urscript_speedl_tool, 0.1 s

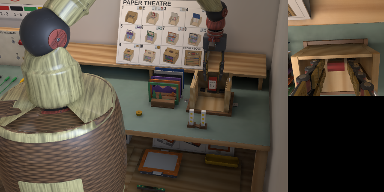R 252 797 1443, -1 100 -2, 97 0 -25, 44. Base. Camera 1708, -3 52 85, 100 5 0

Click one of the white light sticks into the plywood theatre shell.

speedl(in_tool([-0.061, -0.003, -0.154, 0.02, -0.01, 0.38]), a=5)
rq_move(170)
set_base([0.000, 0.000, 0.00])
